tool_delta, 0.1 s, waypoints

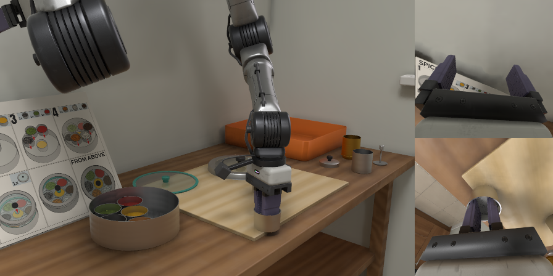R 127 377 855, 0 100 0, -43 0 90, 16. L -389 -11 932, -84 27 47, 46 -12 88, 94. Base. Camera 429, 0 25 97, 100 0 0

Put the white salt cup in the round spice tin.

R500500492500500500503 L500500500500500500500 B500500500
